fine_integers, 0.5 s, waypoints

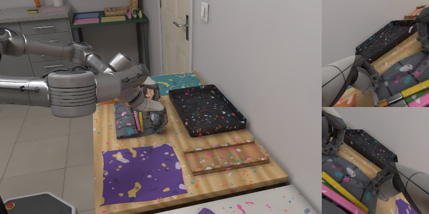R 681 -101 816, 1 2 -100, 100 0 1, 0, tips 18 49 132, 26 61 135, 6 59 134, -11 56 131. L 698 86 816, 1 -2 -100, -100 -1 -1, 0, tips 18 -48 132, 25 -60 135, 6 -58 134, -11 -56 131. Base. Camera 524 -1007 1427, 17 85 -49, 97 -22 -4
68074,-10144,81584,-22145,-22201,-328,0,1848,4882,13163,2551,6148,13522,568,5882,13419,-1094,5639,13135,69823,8605,81557,22237,-22112,368,0,1821,-4752,13230,2521,-5985,13499,559,-5781,13359,-1124,-5573,13128,0,0,0

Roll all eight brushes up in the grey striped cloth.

67879,-10100,81384,-22114,-22196,-244,626,1634,3716,13492,2443,6236,13532,666,6296,13548,-1094,6310,13134,69823,8605,81357,22219,-22106,289,571,1657,-3784,13455,2479,-6251,13508,668,-6183,13479,-1124,-6245,13127,32,-21,-1
